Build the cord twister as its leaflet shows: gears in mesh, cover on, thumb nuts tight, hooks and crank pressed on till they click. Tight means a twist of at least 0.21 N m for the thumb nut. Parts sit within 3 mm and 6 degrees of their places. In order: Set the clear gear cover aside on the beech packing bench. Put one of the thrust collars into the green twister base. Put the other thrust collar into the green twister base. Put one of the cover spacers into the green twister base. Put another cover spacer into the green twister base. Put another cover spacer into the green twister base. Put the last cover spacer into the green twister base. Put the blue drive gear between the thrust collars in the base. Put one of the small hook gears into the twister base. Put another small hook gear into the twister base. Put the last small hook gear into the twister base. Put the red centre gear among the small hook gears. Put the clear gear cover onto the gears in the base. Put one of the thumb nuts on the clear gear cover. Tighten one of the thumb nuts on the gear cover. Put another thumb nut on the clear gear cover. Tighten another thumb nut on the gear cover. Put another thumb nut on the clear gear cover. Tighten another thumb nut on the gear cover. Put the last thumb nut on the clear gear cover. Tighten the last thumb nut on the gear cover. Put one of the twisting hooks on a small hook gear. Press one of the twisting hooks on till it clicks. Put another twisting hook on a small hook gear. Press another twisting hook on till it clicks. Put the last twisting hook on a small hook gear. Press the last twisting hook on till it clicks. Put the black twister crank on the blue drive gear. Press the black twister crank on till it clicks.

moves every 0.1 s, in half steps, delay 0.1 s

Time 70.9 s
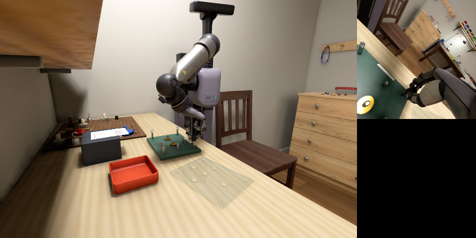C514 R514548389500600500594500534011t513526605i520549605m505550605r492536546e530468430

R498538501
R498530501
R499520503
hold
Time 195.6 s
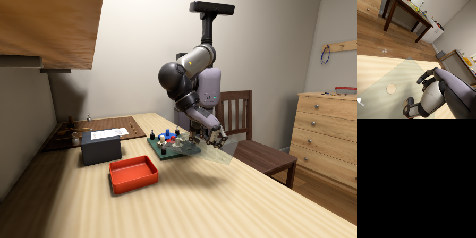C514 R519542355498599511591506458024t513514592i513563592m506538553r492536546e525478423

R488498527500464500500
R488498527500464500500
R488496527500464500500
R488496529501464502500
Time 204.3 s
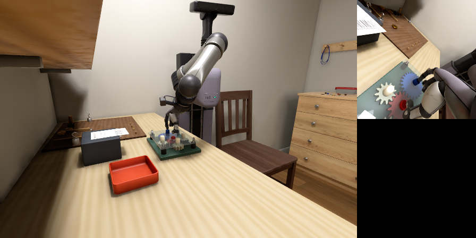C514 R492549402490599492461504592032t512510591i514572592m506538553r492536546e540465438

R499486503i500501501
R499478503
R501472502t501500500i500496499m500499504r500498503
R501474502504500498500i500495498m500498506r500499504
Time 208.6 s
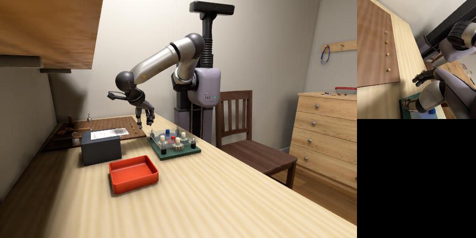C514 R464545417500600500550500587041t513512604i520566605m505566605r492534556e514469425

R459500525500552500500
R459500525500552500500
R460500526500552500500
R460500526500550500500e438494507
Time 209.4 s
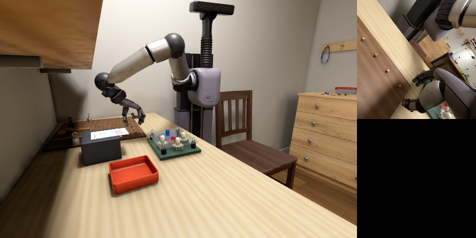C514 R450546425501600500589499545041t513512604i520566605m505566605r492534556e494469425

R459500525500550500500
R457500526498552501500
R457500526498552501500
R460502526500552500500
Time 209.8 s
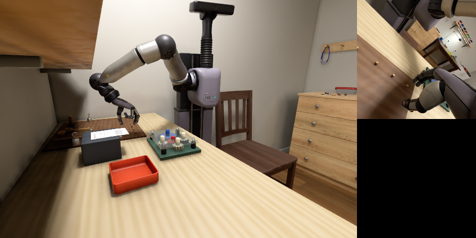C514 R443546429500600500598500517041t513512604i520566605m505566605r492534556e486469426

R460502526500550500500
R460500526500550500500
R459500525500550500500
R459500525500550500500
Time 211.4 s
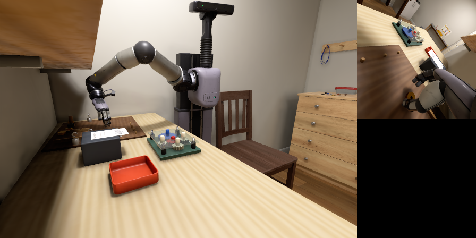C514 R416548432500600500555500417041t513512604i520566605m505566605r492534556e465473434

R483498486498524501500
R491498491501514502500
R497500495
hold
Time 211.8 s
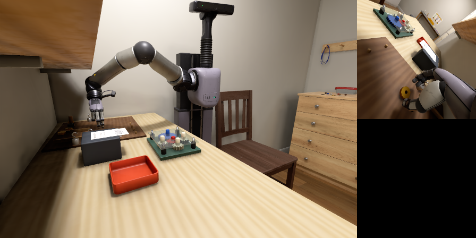C514 R413549429500600500540500409041t513512604i520566605m505566605r492534556e465473435

R502500499
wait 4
R502500499
R504500498
hold
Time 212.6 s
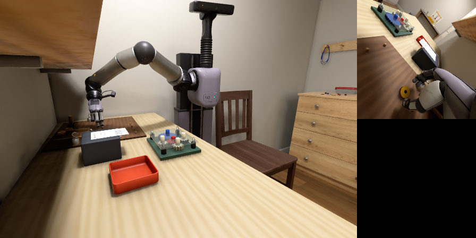C514 R412549429500600500540500408041t513512604i520566605m505566605r492534556e465473434

hold
R503498501
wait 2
R504514498
R504532495t500501500
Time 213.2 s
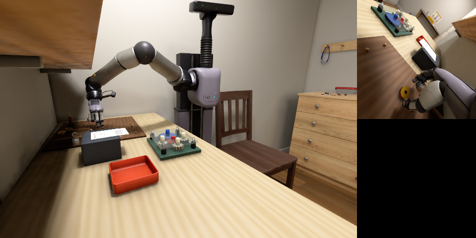C514 R413549429500600500540500408041t513512604i520566605m505566605r492534556e465473434

R503544496t500506500i500497500m500498500r500500499
R502542499t500503500i500498500
R502530499t500506499i500496499m500497499
Rt500499500i500499500m500499500
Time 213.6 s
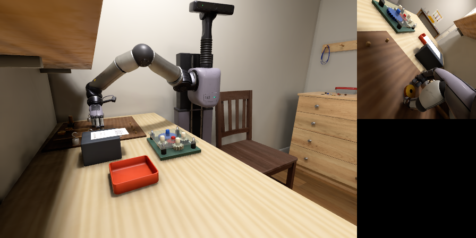C514 R413556428500600500540500408035t513516604i520564605m505564605r492534555e464476434

hold
Rt500502500i500497500m500497500r500500501
Rt500504500i500495500m500496500
Ri500495500m500496500
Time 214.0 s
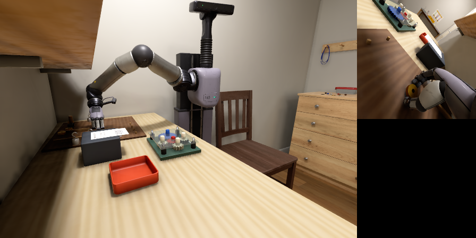C514 R413557428500600500540500408032t513517604i520561605m505562605r492534555e463477434

Rt500504500i500495500m500496500
Rt500504500i500495500m500496500
Rt500499500i500499500m500496500
Rt500504499i500498499m500499500r500500499
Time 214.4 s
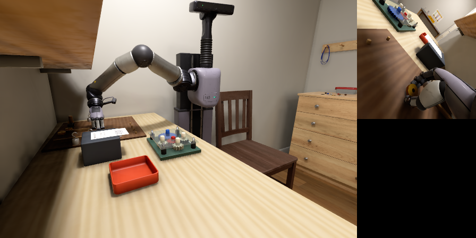C514 R413557428500600500540500408025t513519605i520557606m505558605r492534556e463477434

Rt501511497i499495498m500497498r500500498
Rt501516496i499493498m500496498r500500497
Rm500495498
Ri499493498m500494498r500500498
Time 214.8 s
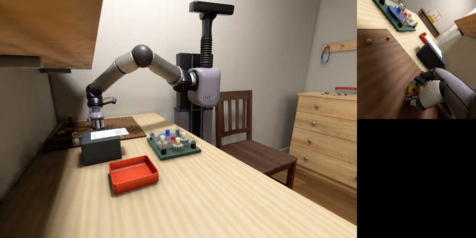C514 R413557428500600500540500408023t512521604i520557605m505557605r492534553e463477434

Ri499492498r500500498
Rr500500498
Rr500500498
hold
Rt502514496r500500498
hold
R503490501
R503476501t502514497r500501498
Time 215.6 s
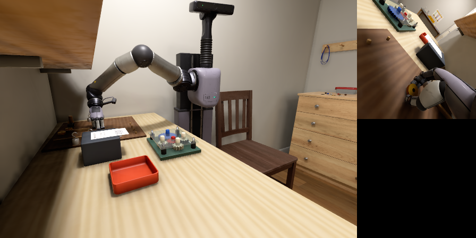C514 R413557428500600500540500408023t512521604i520556605m505557605r492534549e463477434

R504468500500498500500
R512470498500494500500
R528476494500486500500
R546484489500474500500r500501499
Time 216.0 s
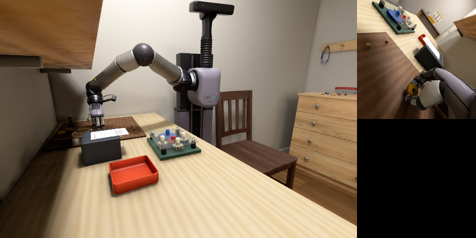C514 R414553428500600500541500409023t513521604i520556605m505557605r492535547e465475434

R565486485500464500500
R579488482499456498500
R587488480499452498500
R590486481500450500500t502515496e555478484
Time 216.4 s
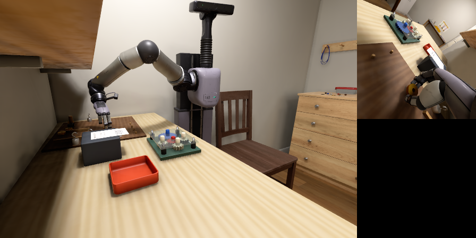C514 R422551426500600500556500417023t513521604i520556605m505557605r492536546e471473431

R591486483500450500500t502516495i498491498m499493498e559476486
R592484484500450500500
R592484484500450500500m500493498
R590482485502450499500
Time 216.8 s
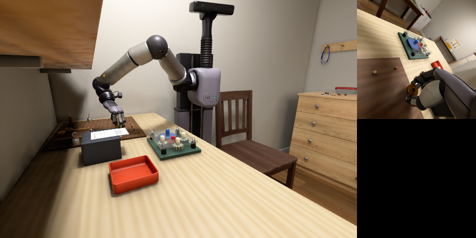C514 R437549423500600500577500436022t513522604i520557605m505557605r492536546e480469428

R590482485502450499500
R590482485502450499500
R592484484500450500500
R592484484500450500500
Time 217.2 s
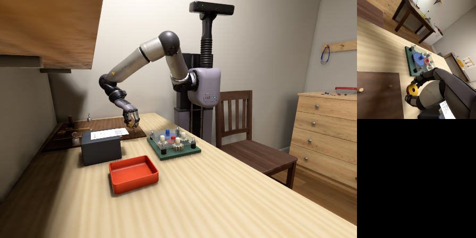C514 R452547420500600500592500460023t513522604i520557605m505557605r492536546e492466427

R592484484499450498500
R592484484501450497500
R592482484502450499500
R591482487500450500500
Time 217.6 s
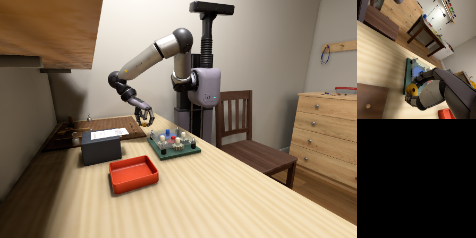C514 R466544417500600500599500488023t513522604i520557605m505557605r492536546e505463427

R591482487500450500500
R591484487500452500500
R592484484500452500500
R592484484499452498500e565490531
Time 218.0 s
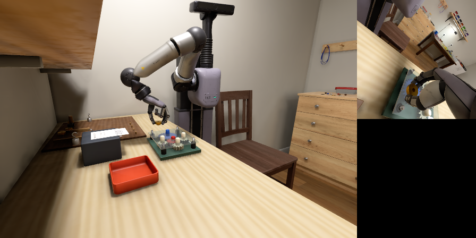C514 R481542415500600500599500516023t513522604i520557605m505557605r492536546e518462430

R592484484499450498500e548478538
R591482487502450499500e530466543
R588484482500450500500e516464542
R584488475500450500500e508470532
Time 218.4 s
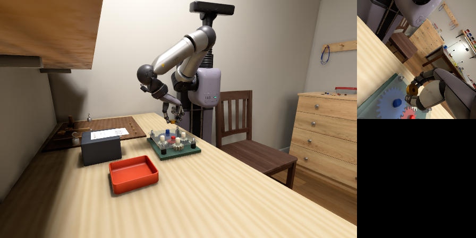C514 R496539412500600500590500543023t513522604i520557605m505557605r492536546e528459436

R576498459500450500500e506494511
R561510437499450498500
R547522420499452498500
R534530408499454498500
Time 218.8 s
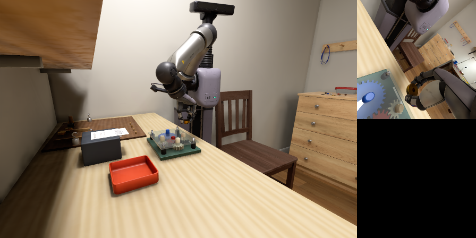C514 R508539406500600500574500567023t513522604i520557605m505557605r492536546e529457438

R523530417499462498500
R515522435500472500500
R507512458498482501500
R505506479
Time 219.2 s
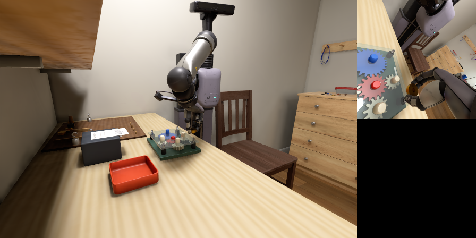C514 R513543392500600501557499582023t513522604i520557605m505557605r492536546e527466430

hold
R504500500
R504500503
Rt501515496
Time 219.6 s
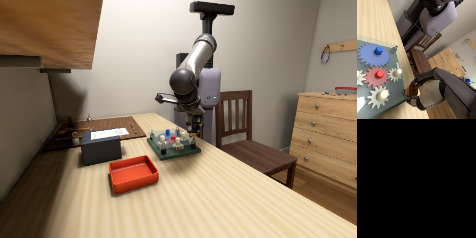C514 R513544389500600500554500584023t513522604i520557605m505557605r492536546e527468429

hold
hold
hold
hold
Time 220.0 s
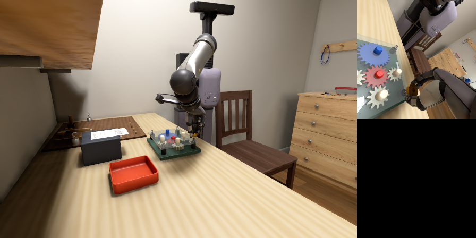C514 R514545389500600500554500584023t513522604i520557605m505557605r492536546e527468429

hold
R500498504
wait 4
R501500502
R500502500
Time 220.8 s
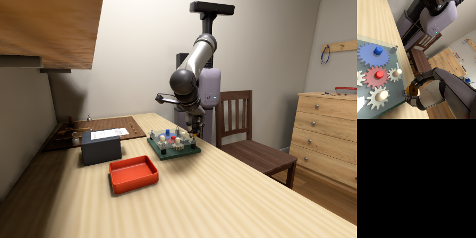C514 R513545389500600500554500584023t513522604i520557605m505557605r492536546e527468429

R502506499
R504508498
R502508499
R496504500
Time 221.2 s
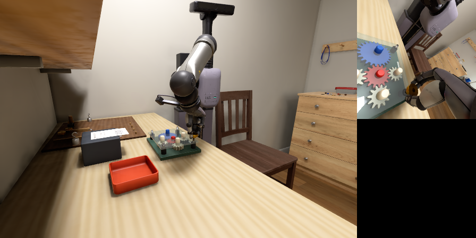C514 R514546389500600500554500584023t513522604i520557605m505557605r492536546e527469428

R493502504
R495502507
R500502509
R506502506
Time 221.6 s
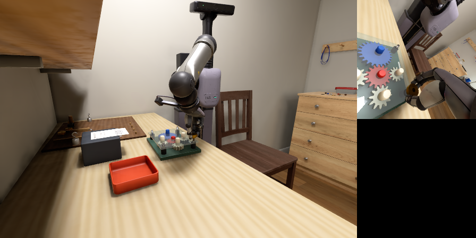C514 R513546389500600500554500584023t512522604i520557605m505557605r492536546e527469428

R507500501
R507500496
R504502498
R498506501500504500500
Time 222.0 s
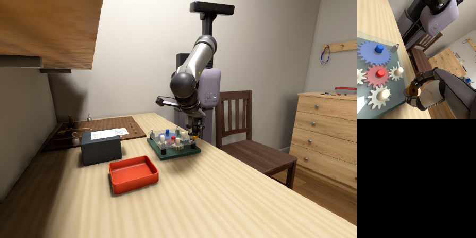C514 R514547389500600500554500584023t512521604i520556605m505557605r492536546e527469428

R496504502500528500500
R499502503500556500500
R498500501500576500500
R498500501500580500500
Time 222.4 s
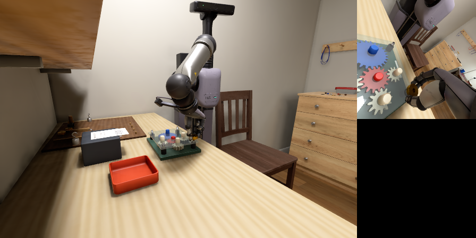C514 R513548389500600500568500573023t511522604i520556605m505557605r492536546e526469428

R500500500500560500500
hold
hold
Rt504515496m500492497
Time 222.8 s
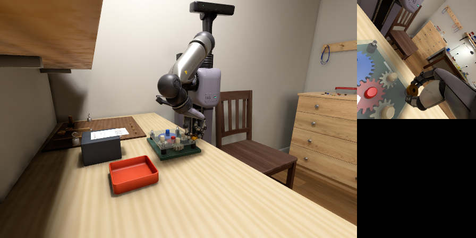C514 R513548389500600501587500549023t511522604i520556605m505558605r492536546e525466429

hold
hold
Rt501508499i500495499m500496499
Rt499500500i500499500m500500501
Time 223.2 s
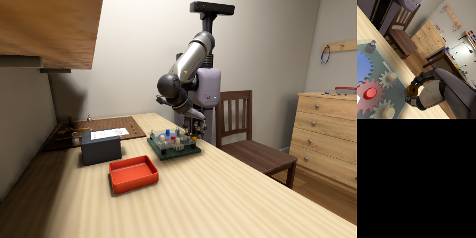C514 R513548389500600500588500548024t512521605i520557606m505558605r492536546e525466429

Rt499499500i500502500m500502500
Rt500497500i499503500m500503500
Rt500497500i499503500m500503500
Rm500502500
hold
Rm500500499
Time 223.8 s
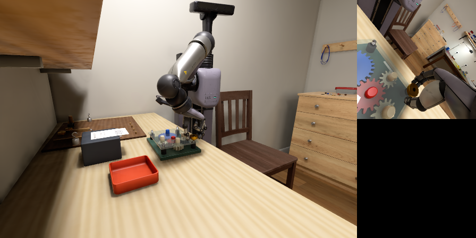C514 R513548389500600500588500548031t512518604i519561606m505562605r492536546e525466429

R512498498500492500500i500501500m500499500r500499502
R534500488500480500500r500499504
R530500504500466500500t501499500m500500501r500498506
R498500542500460500500m500501500r500499505
R461498551500458500500t501501500r500500504
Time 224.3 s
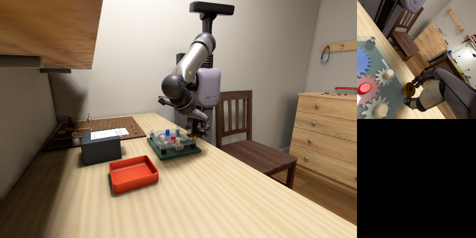C514 R516548388500600501583500556033t512516605i519562606m505561605r492534550e526468429

R441498521500456500500r500500502
R464498476500456500500t504507500
R516498437500456500500t501503500
R555500447500464500500t500501500r500500501
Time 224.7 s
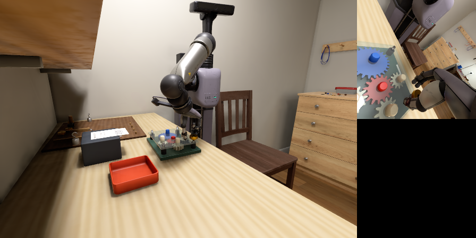C514 R510548391500600500567500574033t512516605i519562606m505562605r492534554e525468428

R567498489
R533498532498490501500i499494499m499494499e527476524
R480498563i500496499m500498500
R442496552i500499500
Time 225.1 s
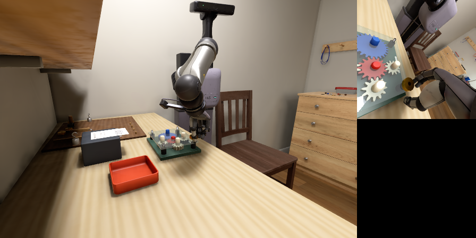C514 R518548387500600501554500584032t513517605i520562606m505562605r492534555e528471428

R436498512m500501500
R469498472t506507500
R522498440
R558500452t501501500
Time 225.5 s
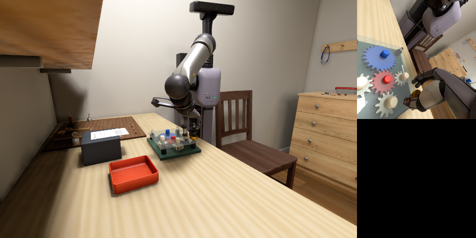C514 R509548391500600500554500584032t512516605i520561606m505562605r492534555e525469428

R568500490
R535500531i499494499m499493499
R480498563m500498500
R445496553
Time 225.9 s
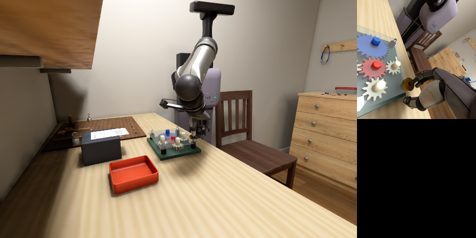C514 R517548387500600500554500584032t513517605i520562606m505562605r492534555e528471427

R436498512m500501500
R469498472i500501500
R521498438
R557500451
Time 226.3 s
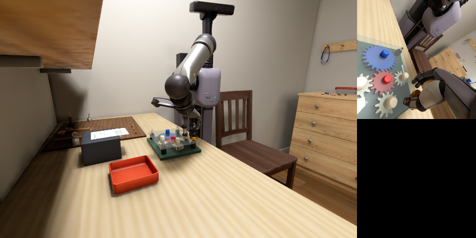C514 R509548391500600500554500584032t513516605i520561605m505562605r492534555e526469428

R568500490
R536500533i499493500m500493499
R483498564m500498500
R445496553i500499500
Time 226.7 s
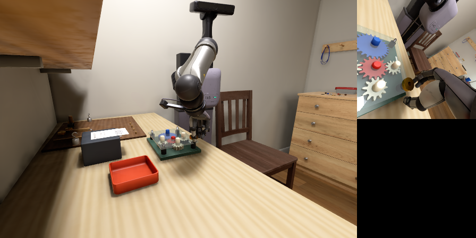C514 R517548387500600500554500584032t513517605i520563605m505562605r492534555e528471427

R434496513m500501500
R466498471
R521498438
R557500451
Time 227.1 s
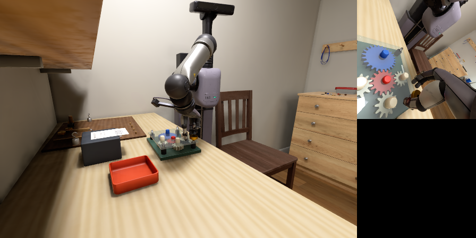C514 R509548391500600500554500584032t513516605i520561605m505562605r492534555e526469428

R568500490
R536500533i498494499m499493499e525474525
R483500564i499495499m500498500
R445496553i500499500
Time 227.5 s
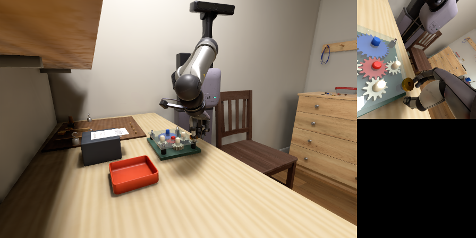C514 R517548387500600500554500584032t513517605i520562605m505562605r492534555e528471427

R434498513m500501500
R466498471
R521498438
R558500452
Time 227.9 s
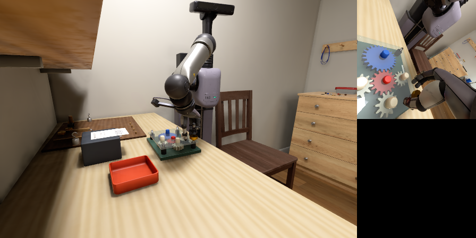C514 R509548391500600500554500584033t513516605i520562605m505562605r492534555e525469428

R569500492m499494499
R538500532m500493499
R482498562i498495500m500498500
R444496551i499499500
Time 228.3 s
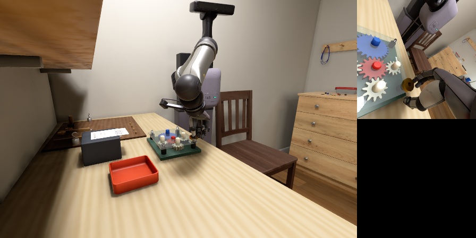C514 R517548387500600500554500584032t513517605i520563606m505561605r492534555e528471427

R434498513m500501500
R469498472
R521498438
R557500451
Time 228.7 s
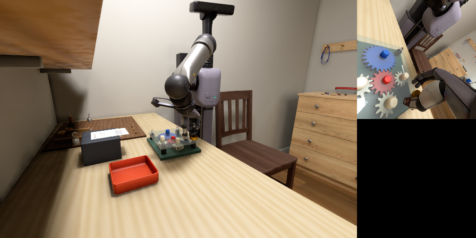C514 R509548391500600500554500584032t513516605i519561606m505562605r492534555e526469428

R568500490
R535500531m499493499
R483498564i500495499m500498500
R445496553i500499500
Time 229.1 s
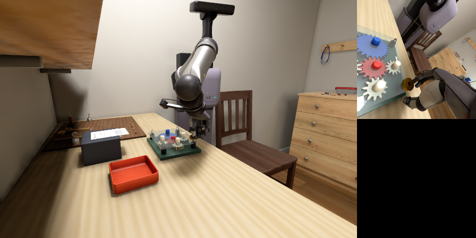C514 R517548387500600500554500584032t513517605i520563606m505562605r492534555e528471427

R434496513
R467498473
R521498438
R558500452
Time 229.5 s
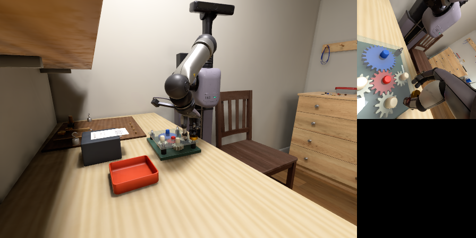C514 R509548391500600500554500584032t513516605i520562606m505561605r492534555e526469428

R569500490e521500509
R552500517i499494499m499493498e527484520
R531500524m499498499
Rm499500500
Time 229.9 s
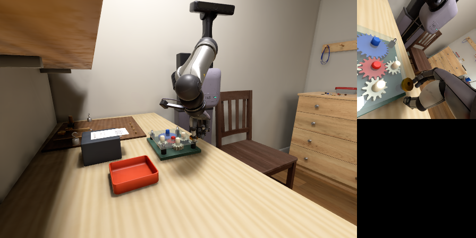C514 R518548387500600500554500584032t513517605i520562606m505561605r492534555e528471427

Rm500501501
R502498504
hold
R495498507
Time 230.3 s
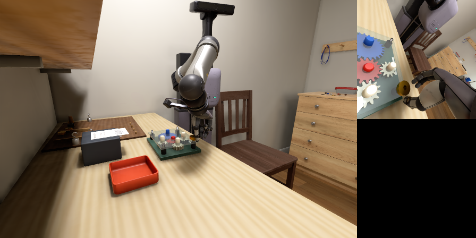C514 R519548388500600500554500584031t513517605i520561605m505562606r492534555e530470429

R468498529
R440498544
R428498523t501500500
R440498490t507505500
